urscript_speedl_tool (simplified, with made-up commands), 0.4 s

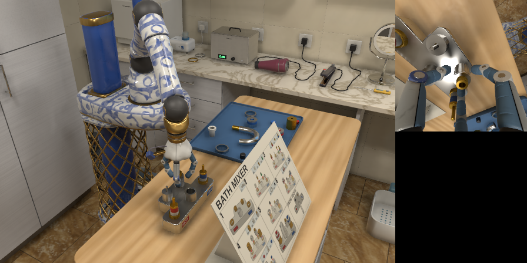R -72 733 931, 0 100 1, 7 -1 100, 44, tips 0 -30 147, 26 15 146, -26 15 146. Base. Camera 810, -1 52 86, 100 2 0

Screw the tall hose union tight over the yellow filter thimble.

speedl(in_tool([0.000, 0.001, 0.001, 0.00, 0.00, 0.02]), a=5)
rq_move(187)
set_thumb([0.000, 0.015, 0.000])
set_index([-0.010, -0.007, 0.000])
set_middle([0.007, -0.006, 0.000])
set_base([0.000, 0.000, 0.000])
